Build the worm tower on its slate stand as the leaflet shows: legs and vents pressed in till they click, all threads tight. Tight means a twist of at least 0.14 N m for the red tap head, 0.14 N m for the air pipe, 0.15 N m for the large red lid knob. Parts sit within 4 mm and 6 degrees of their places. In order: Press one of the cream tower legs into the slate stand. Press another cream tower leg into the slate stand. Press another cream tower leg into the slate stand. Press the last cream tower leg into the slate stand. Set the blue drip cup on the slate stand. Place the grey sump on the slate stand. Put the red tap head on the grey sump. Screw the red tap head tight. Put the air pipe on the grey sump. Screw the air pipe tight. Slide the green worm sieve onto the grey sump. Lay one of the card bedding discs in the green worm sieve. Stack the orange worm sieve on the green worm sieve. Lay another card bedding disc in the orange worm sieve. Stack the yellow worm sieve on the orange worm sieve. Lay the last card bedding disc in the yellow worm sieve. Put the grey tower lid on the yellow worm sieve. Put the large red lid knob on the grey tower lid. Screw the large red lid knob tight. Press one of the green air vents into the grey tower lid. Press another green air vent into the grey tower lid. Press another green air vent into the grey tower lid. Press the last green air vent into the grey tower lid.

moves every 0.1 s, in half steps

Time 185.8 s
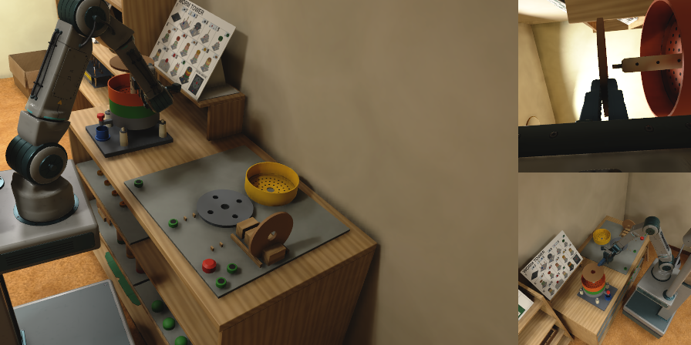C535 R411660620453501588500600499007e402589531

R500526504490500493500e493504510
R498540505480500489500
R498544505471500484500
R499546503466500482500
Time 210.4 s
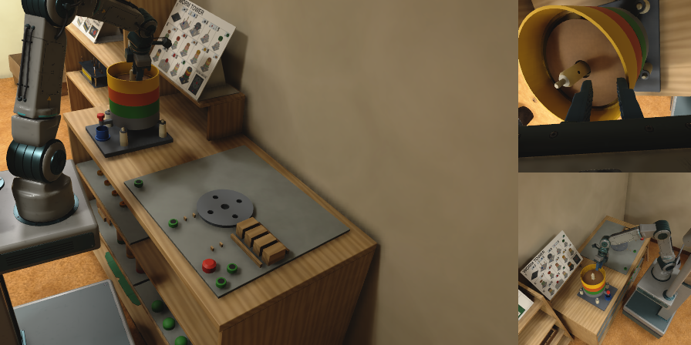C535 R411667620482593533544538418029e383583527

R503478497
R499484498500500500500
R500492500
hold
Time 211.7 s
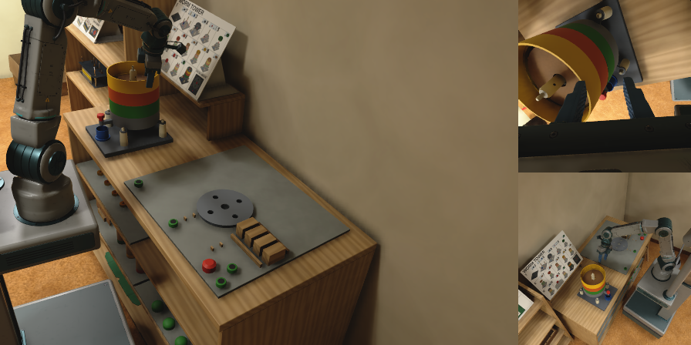C535 R425665605480594528523532408045e386582522

R572558425488530516513
R571558423488530516500
R570554421488530518512
R570554425490530517500
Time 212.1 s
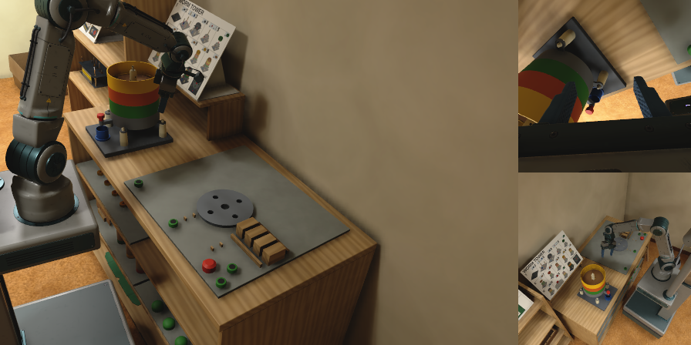C535 R439677589474593524499525403070e392584525

R572556425491530519512
R572556425493530518500
R572556425494530520513
R570554425495530519500
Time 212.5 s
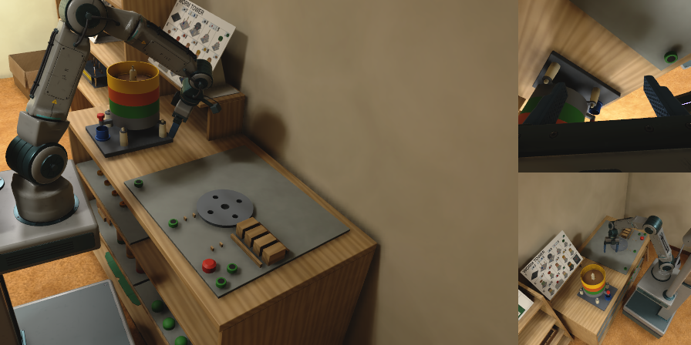C535 R453688574466591526476518405095e403589530

R571554427495530519505
R571554427498530521500e578544518
R571554427500530520500
R571554427500530520500
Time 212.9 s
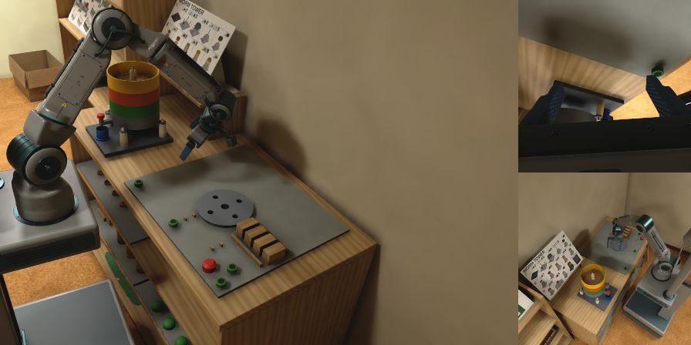C535 R467699559460586533454512412100e419598533

R571554427503530521500
R571554429503530521500
R571554429504530520500
R571552429506530519500
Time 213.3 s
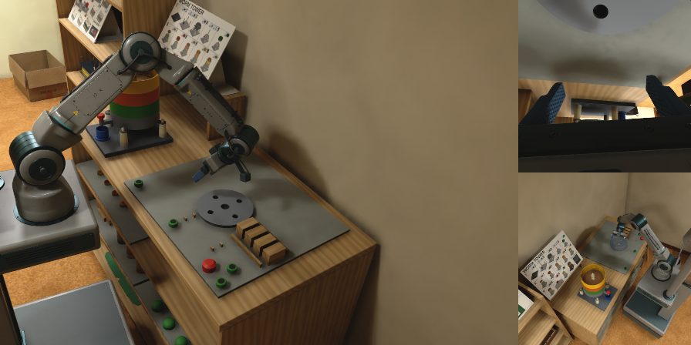C535 R482710545456579543435505424100e438610529

R570552430506530519500
R559544441506526515500e566568462
R544534456505520511500
R525516478
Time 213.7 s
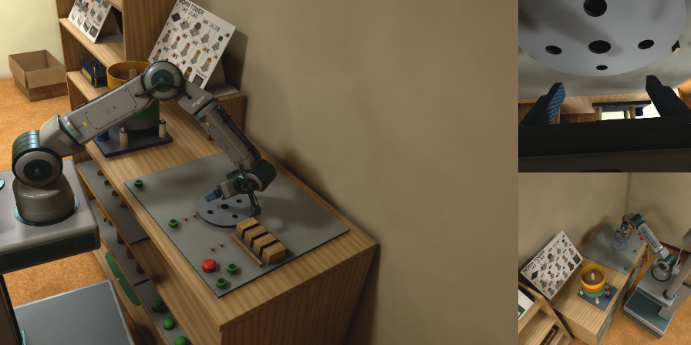C535 R494719533456572554422500437100e452624521

R509506491501504502500
hold
hold
hold
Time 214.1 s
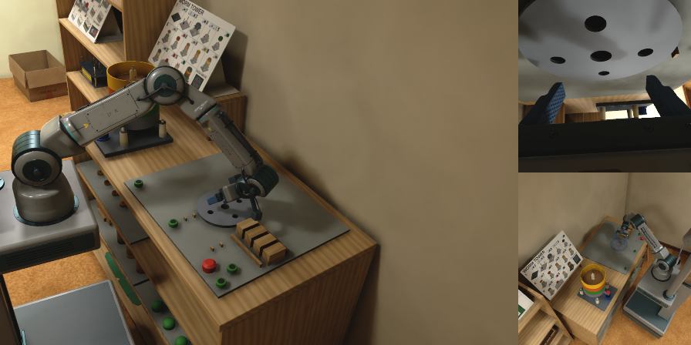C535 R495720531456571555421500438100e453625520

R500520500
R502538499
R502548499
R502538499502500499500
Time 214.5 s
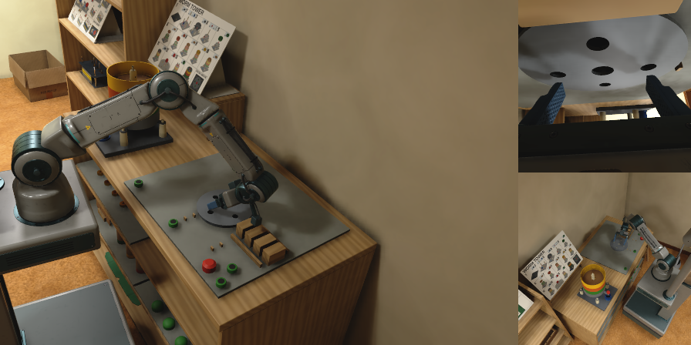C535 R495726531456571555421500438100e455629520

R500524500
hold
hold
R500498500500500500480
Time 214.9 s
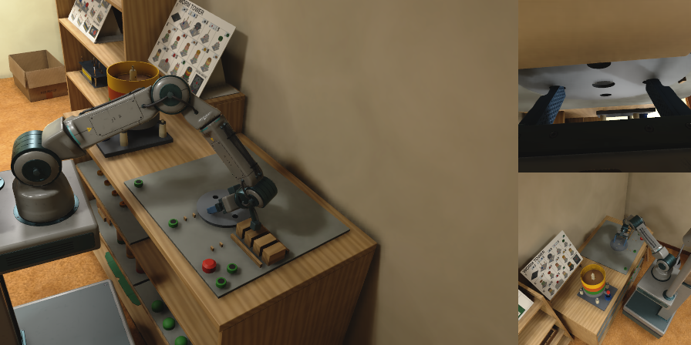C535 R495729531456571556421500438100e456631520

hold
hold
hold
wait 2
R496472506
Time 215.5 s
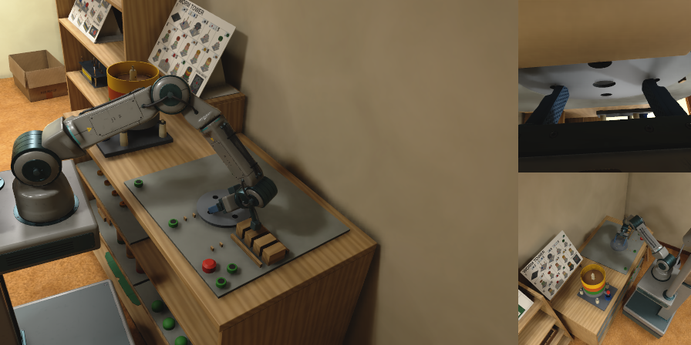C535 R495729531456571556421500438090e456631520

R489446514
R471426533
R452424550
R441426565500502500500e432426534
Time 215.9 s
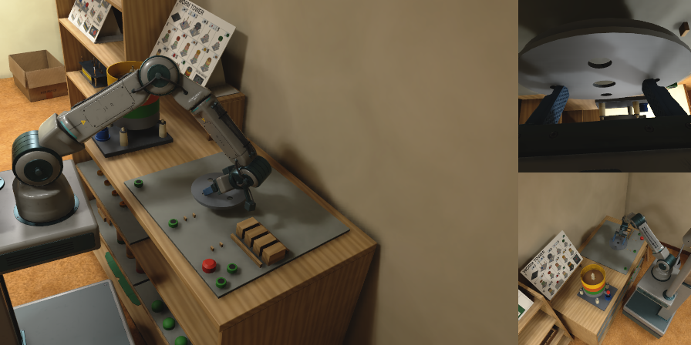C535 R488714539457571556421501439090e449619522

R437430569
R437434569
R437432569
R437432569
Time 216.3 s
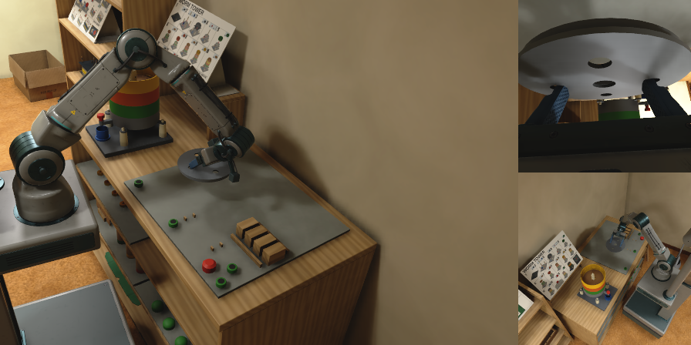C535 R477703552458571556420501439090e434606527

R437434569
R437434569
R437434569501502502500
R437432569e427456497
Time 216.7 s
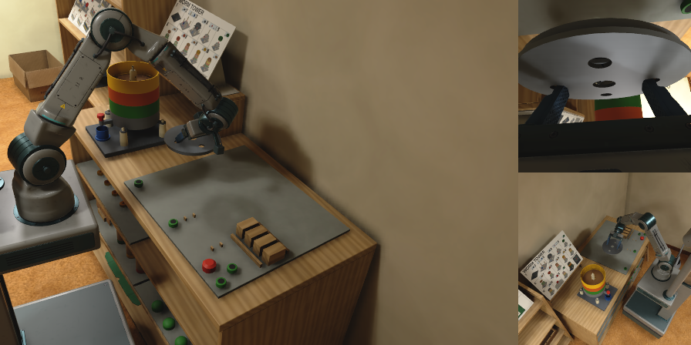C535 R465689566458571556420500440090e419595527

R437434569
R437432569500500500500
R437434569
R437434569
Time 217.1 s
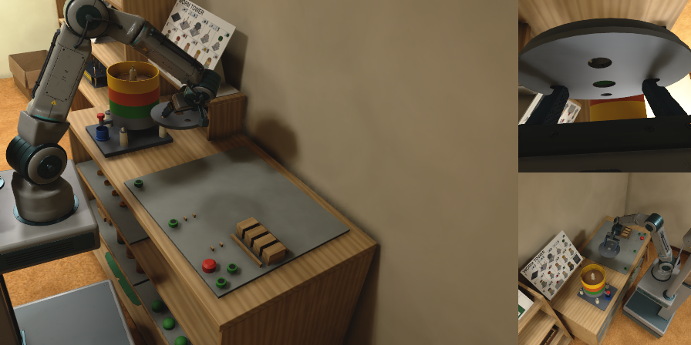C535 R452676580458571557420500440090e405587525

R437434569500502500500
R435434570
R436436572
R436440572
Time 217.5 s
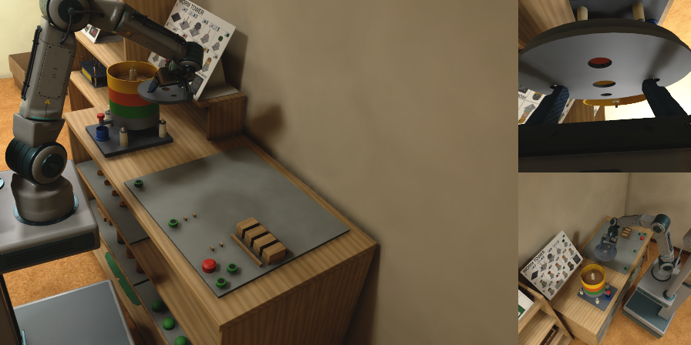C535 R437661597459571557419500441090e395583521

R434442573
R432442574503502501500
R431446576
R431452576
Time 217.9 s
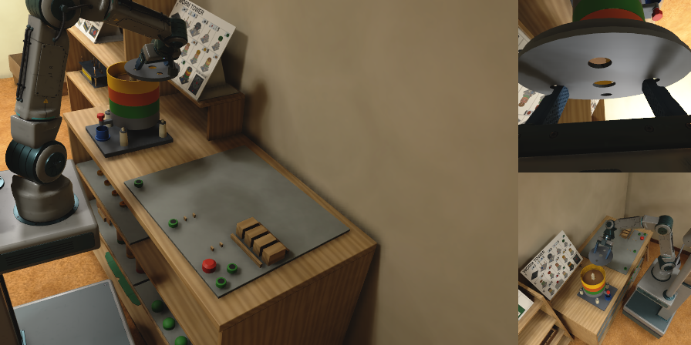C535 R423650612459571557419500442090e389581519

R429460577500502500500
R426472581
R427490582
R434526573e485512541
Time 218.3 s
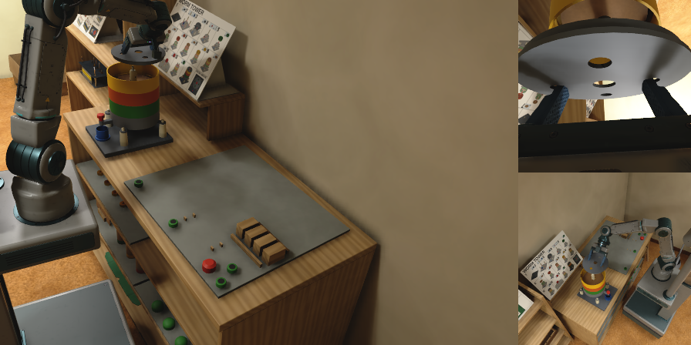C535 R409646628459571557418500442090e386582523

R447556558
R468570536
R486562517
R499536503
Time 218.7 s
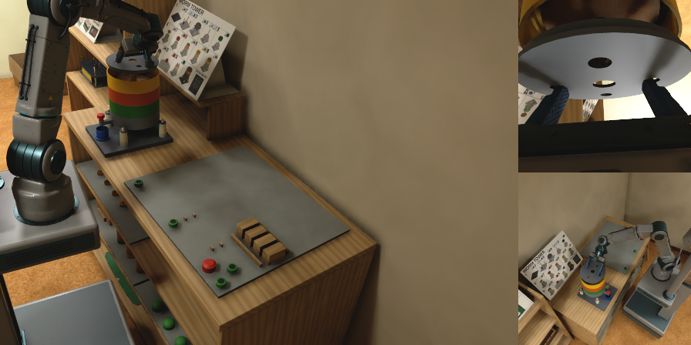C535 R403659635459571558418500442090e385585530

R499514498
hold
hold
hold
R500502500497500503500
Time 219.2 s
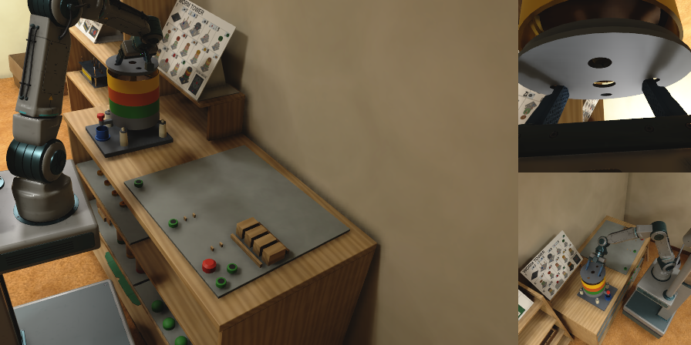C535 R403660635459571558418500442090e385585531

R499506503496500506500
R500510504495500509500
R499510503494500507500
R500510500
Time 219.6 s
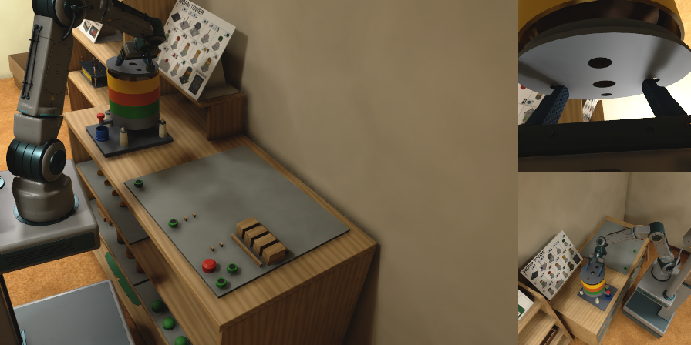C535 R403662636456571555418494443090e386586534

R500512500
R500510500501500502500
R503508501
R503504501
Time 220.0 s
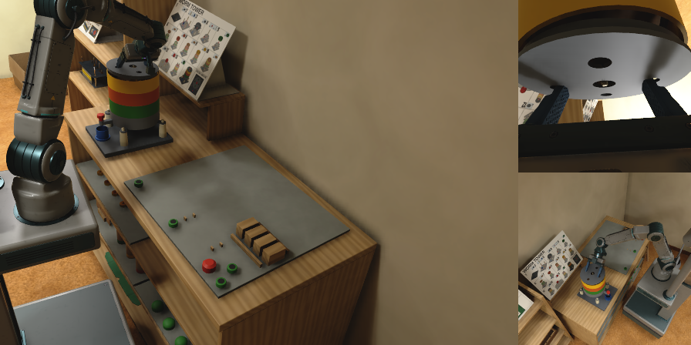C535 R403664636455570555418493443090e387587535

R503502501501500497500
R502504499502500495500
R499506498506500493500
R499508498506500493500
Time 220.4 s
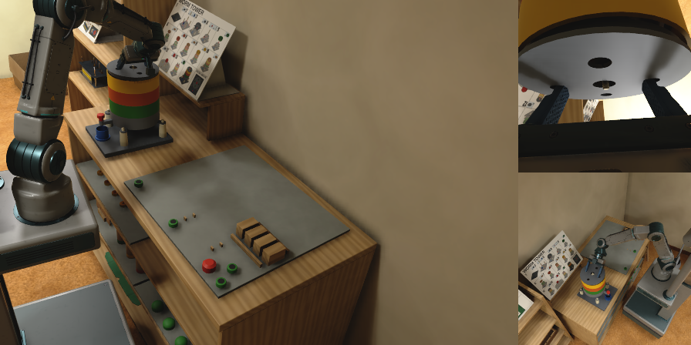C535 R403665636458571557418497442090e386587534

R497510499504500494500
R497508499
R497506499
R499504498502500499500
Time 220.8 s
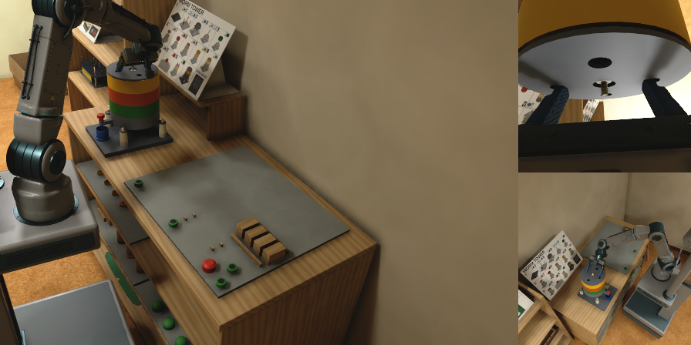C535 R403667636459571558418500442090e386586534

hold
hold
hold
R500500500500500500510
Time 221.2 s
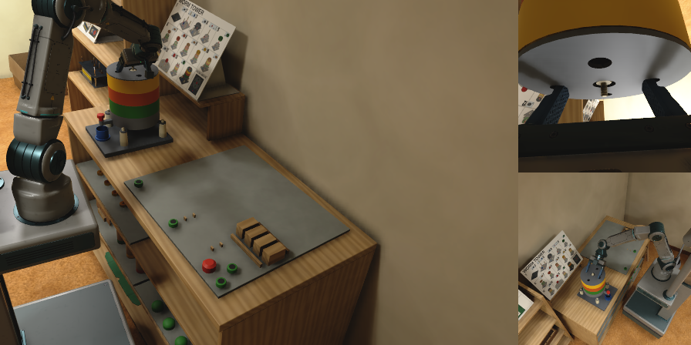C535 R403667636460571558418500442091e386586534

R500494500
R501470497
R506444489497498499500
R519438459497488497500
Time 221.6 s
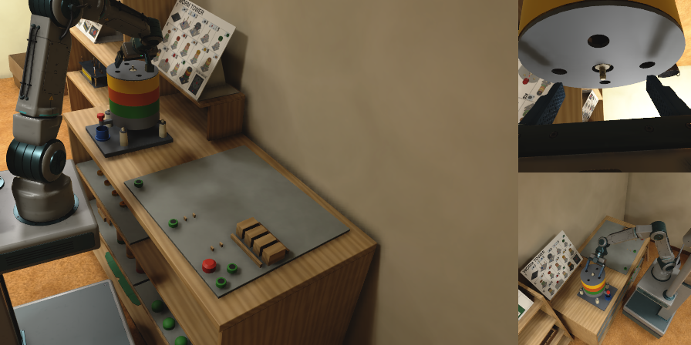C535 R403659634459571557419500441100e385585531

R535454426493478494500
R547484403490470491500
R550510395489466490496
R551532392489466490500
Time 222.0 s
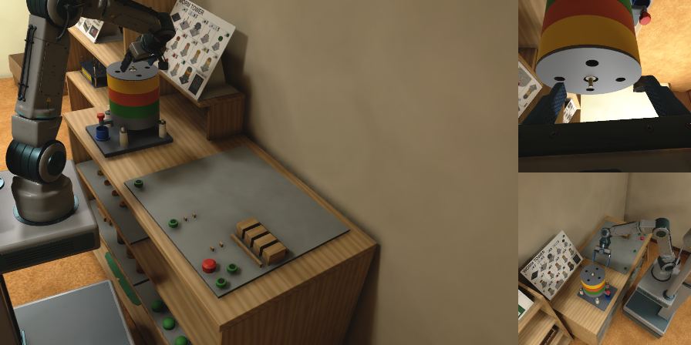C535 R412657615453577543433501426096e387583525

R553540392490466491494
R552544394491466491500
R552546396491466489494
R552548394493466488500
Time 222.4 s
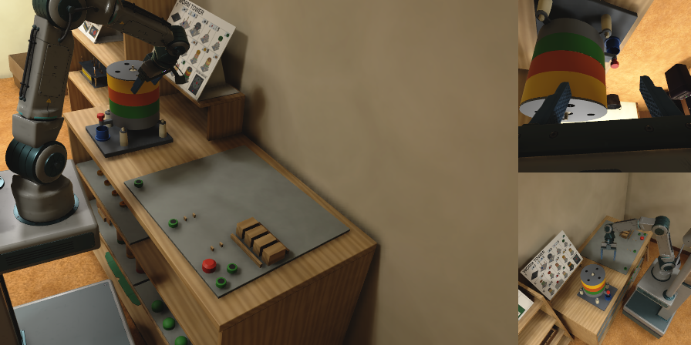C535 R422666594451583528451501413084e391583523

R552548394493468488493e513502499
R552546396494468487500e511502500
R552546396494466487494
R554546395494466487500
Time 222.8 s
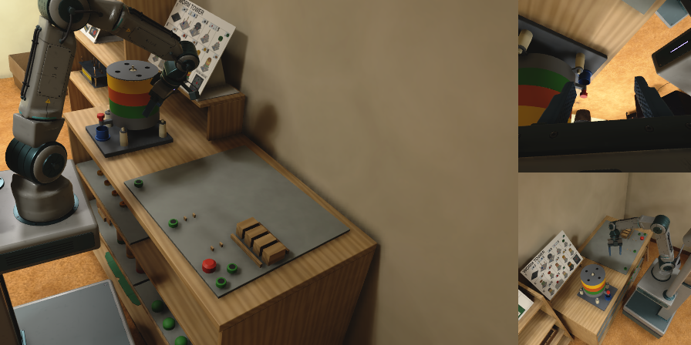C535 R433675573453587514473501404071e394583522

R554546395495468485494
R553546398495468485500
R553544398498468486494
R554544400498468486500
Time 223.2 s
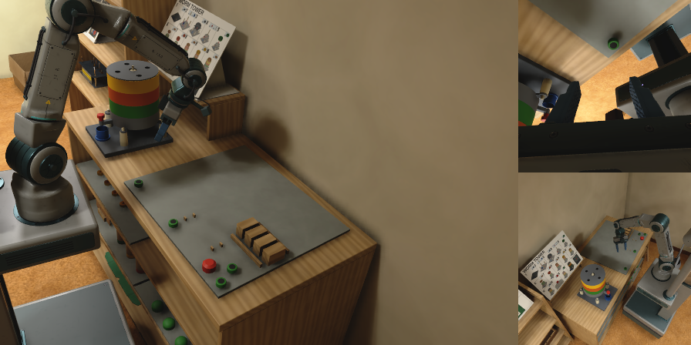C535 R443684552460592503495501400059e398583520

R554544400498468486493
R553544398498468486500
R556544399501468487496
R556544399502466486500
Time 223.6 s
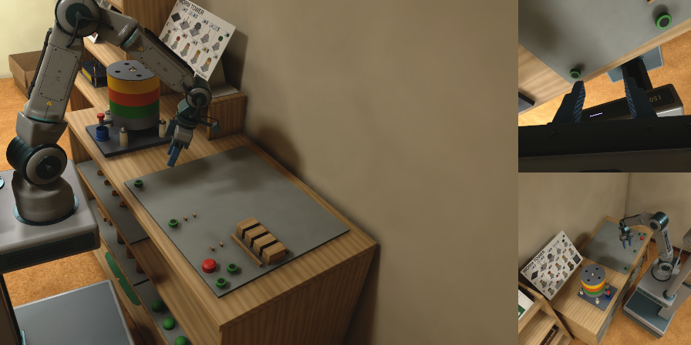C535 R454693531469595495517501402048e402584519

R555544401502466486500
R553544402502468486500
R555542401502468486500
R555542401505468487500e539514489
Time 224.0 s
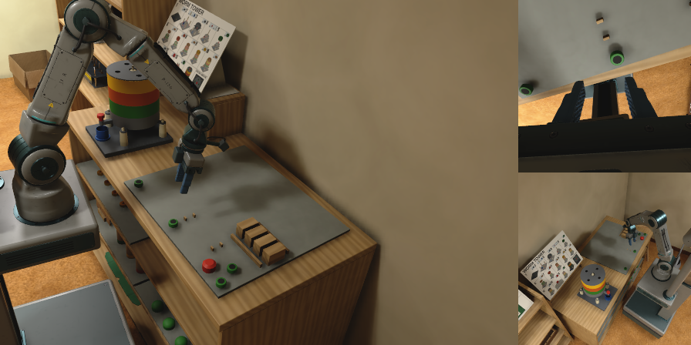C535 R465702511480598492540500408048e409586516

R556542403505468487500
R556544403505468487500
R555542401507468486500
R554542404508468488500
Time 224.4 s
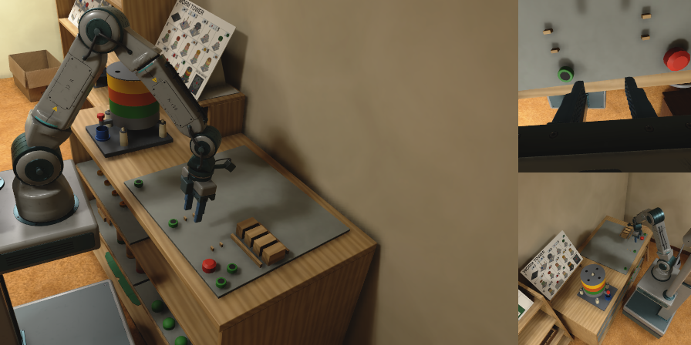C535 R476711491490599493559501419048e419590511

R554542404508468488500
R554542404508468488500
R553540407509470490500
R544534422508474492500
